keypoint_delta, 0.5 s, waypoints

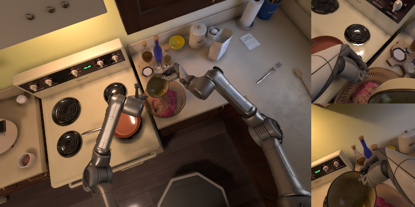R -37 748 416, -84 54 8, 10 1 100, 0, tips 17 43 133, 24 55 135, 6 55 135, -12 49 131. L -142 848 343, 52 73 44, 85 -50 -17, 0, tips 17 -43 134, 24 -56 135, 5 -57 135, -12 -55 131. Camera 929, -9 94 34, 100 9 0

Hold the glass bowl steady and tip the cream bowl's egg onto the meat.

R518511474485470523486462522t496533483i496480490m500489494r500498499 L500500500500499500500499500t498465482i496518491m500510495r501505498
